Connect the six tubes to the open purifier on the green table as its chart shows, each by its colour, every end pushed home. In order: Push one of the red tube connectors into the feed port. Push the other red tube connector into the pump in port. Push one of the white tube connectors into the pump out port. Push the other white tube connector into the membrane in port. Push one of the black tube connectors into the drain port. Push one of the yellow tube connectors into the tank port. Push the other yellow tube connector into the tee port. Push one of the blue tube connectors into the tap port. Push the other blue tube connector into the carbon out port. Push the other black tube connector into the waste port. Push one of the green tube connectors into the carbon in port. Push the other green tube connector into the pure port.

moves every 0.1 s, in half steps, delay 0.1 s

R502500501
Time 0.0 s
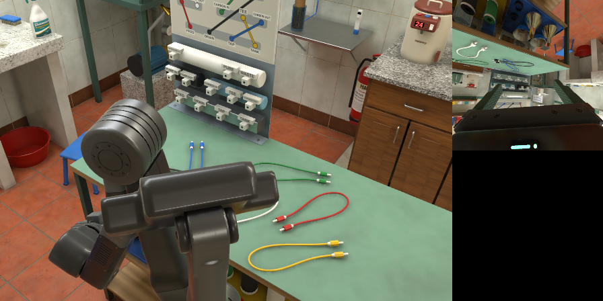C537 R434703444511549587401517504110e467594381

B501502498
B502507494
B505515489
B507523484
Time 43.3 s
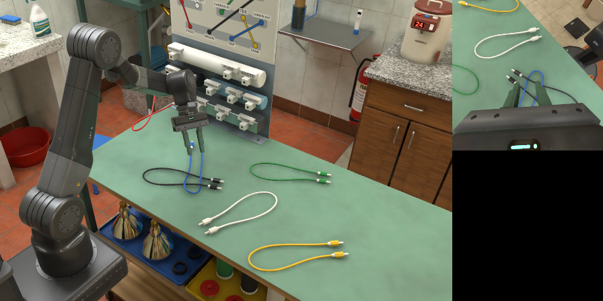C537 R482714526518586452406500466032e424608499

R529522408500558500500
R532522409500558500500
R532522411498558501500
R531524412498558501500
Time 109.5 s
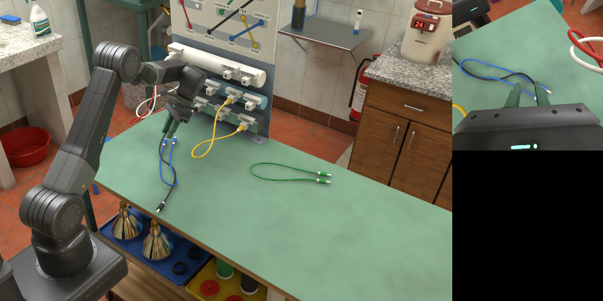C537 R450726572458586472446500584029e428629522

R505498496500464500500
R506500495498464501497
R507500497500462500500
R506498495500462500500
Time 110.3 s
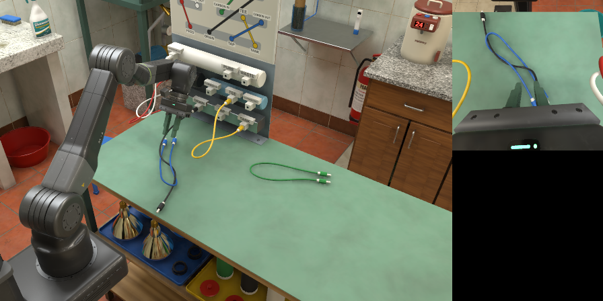C537 R453726571477586454411501546026e423633527

hold
hold
R496498500500534500500
R492496501500568500500
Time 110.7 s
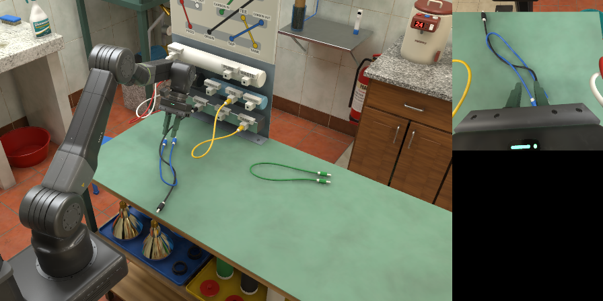C537 R452726571475586455413501549026e423633527

R493494503503580501500
R492494506503580501500
R494494507500580500500
R494494507500580500500
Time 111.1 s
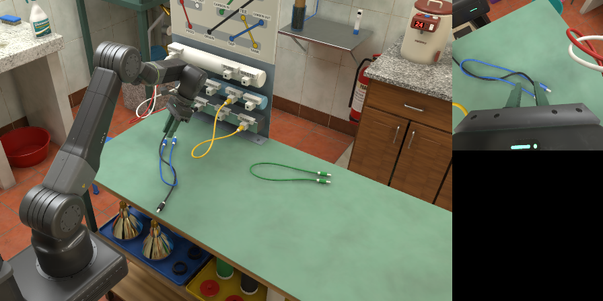C537 R451725573454586477456500590026e429629521

R497494508502580499500
R500494509502580499500
R501496508500580500500
R503496507500578500500
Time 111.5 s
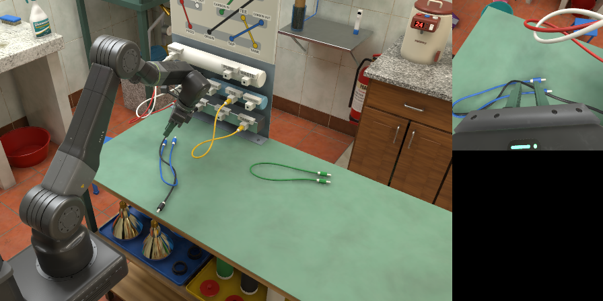C537 R450725575451586512524500597026e430619510

R506496508500578500500
R508496507500580500500
R511498506500580500500
R514500507502580499500
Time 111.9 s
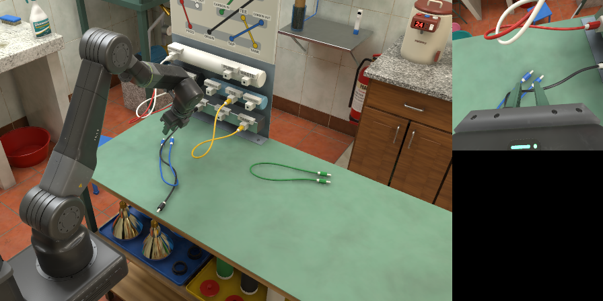C537 R452724577466586538575501566026e426611502

R523504507502578499500
R532508508502578499500
R536520508502576499500
R532530508502568499500
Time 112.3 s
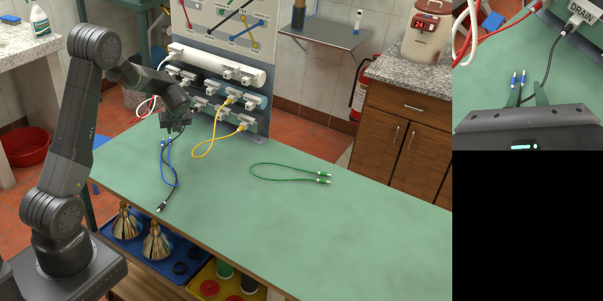C537 R459727579494586551599500512026e422608499

R512538508500540500500
R490540507500514500500
R475532503
R468518501
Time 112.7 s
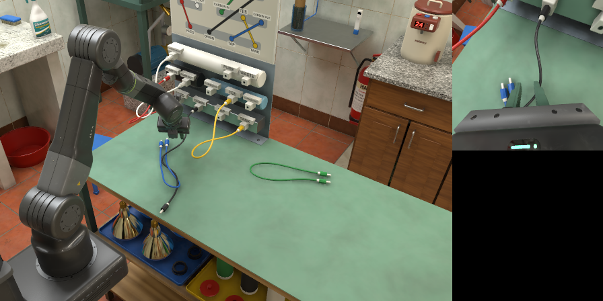C537 R459734581503585552600501493026e421611504

R478506499
R492502497
R499500498
hold
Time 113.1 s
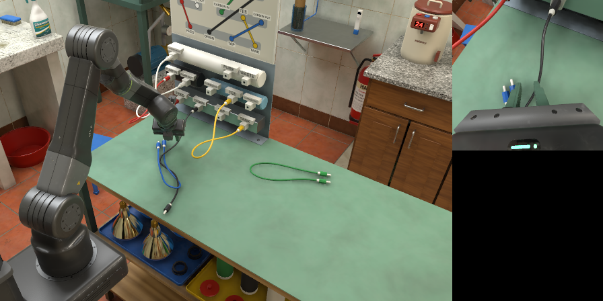C537 R455736581503585552600500493026e419611505

R497498497
R482498488500494500500
R463498481500486500500
R455498478500484500500
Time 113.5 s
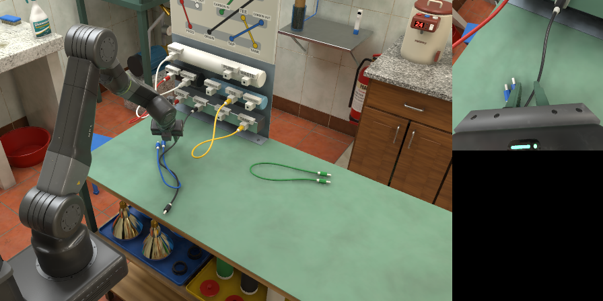C537 R451736579501585552600500499026e418610504

R456498476500484500500
R459498477500484500500
R465498481498486501500
R479498487498492501500
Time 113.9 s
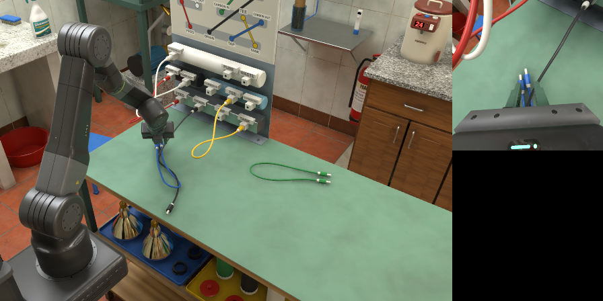C537 R443736575495586552600500509026e416608502

hold
hold
hold
R494506487499498498492
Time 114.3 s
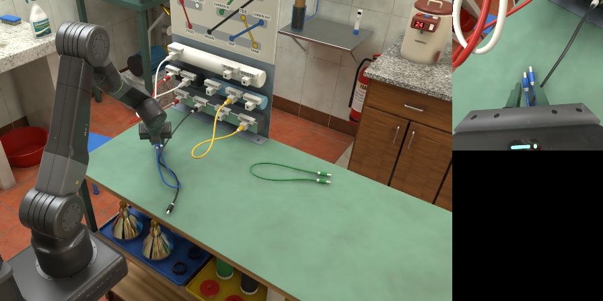C537 R441736574494586551599500511026e415607501

R492514477497496499500
R494516481498496501500
R498518490
R499518494
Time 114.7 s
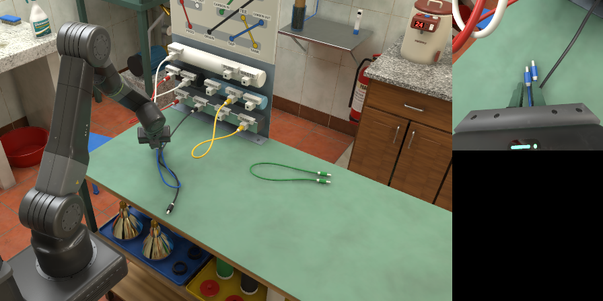C537 R440739571493587550599500514018e416608502

R501516497
R499510498
R499506498499500498483
hold
